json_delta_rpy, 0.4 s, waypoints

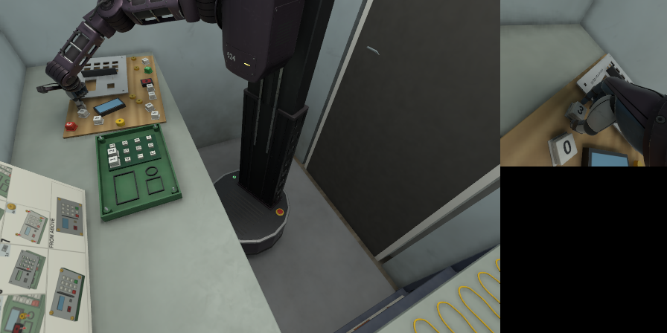R 442 -555 881, 0 0 -100, -33 -94 0, 21, tips 13 16 104, 13 63 105, 6 36 62, -8 33 55, -18 32 50. Base. Camera 627 451 1501, -52 -38 -77, -66 75 7

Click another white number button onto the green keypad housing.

{"arm": {"position": {"x": 0.3, "y": -0.2, "z": -0.3}, "grip": 0.17, "thumb": {"thumb_x": 0.0, "thumb_y": 5.0, "thumb_z": 0.0}, "index": {"index_x": 0.0, "index_y": -5.0, "index_z": 0.0}, "middle": {"middle_x": 0.0, "middle_y": 0.2, "middle_z": -0.3}, "little": {"little_x": 0.2, "little_y": 0.0, "little_z": 0.1}}, "base": {"forward": 0.1, "left": -0.2, "turn_left": 0.0}}
